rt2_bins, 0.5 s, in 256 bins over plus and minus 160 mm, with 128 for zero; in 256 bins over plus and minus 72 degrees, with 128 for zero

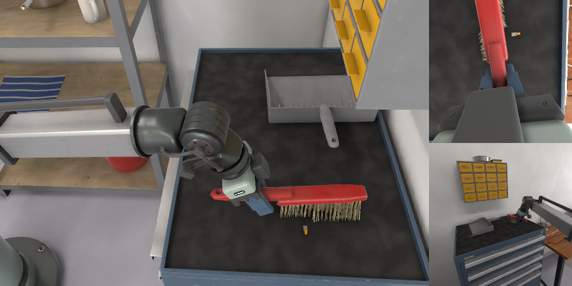R 869 649 40, 28 33 -90, 77 -64 0, 26. Camera 1136 344 644, -54 41 -74, 65 76 -6

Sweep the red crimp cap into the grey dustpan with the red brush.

0 151 117 128 128 128 178 255
